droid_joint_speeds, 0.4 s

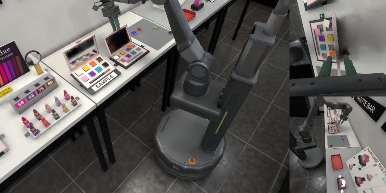R joints -2 43 50 8 107 -73, 598 -15 996, -35 11 -93, 90 -22 -36, 30. Torso joints 353. Camera -49 921 1708, 28 -58 -77, -89 -45 1

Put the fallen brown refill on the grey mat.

[0.02, 0.05, -0.30, 0.01, 0.26, 0.02, 0.73, 0.000]
